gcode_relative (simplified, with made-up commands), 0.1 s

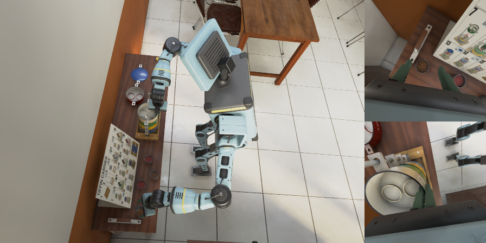R 437 41 179, 0 0 -100, -100 3 0, 4. L 481 620 124, 45 12 -88, 26 -97 0, 67. Base. Camera 383 841 1586, -7 -47 -88, -99 -4 10

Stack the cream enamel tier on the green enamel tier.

T1 G91 G1 X0.0 Y0.0 Z-1.0 A0.0 B0.0 C0.0 S24.0
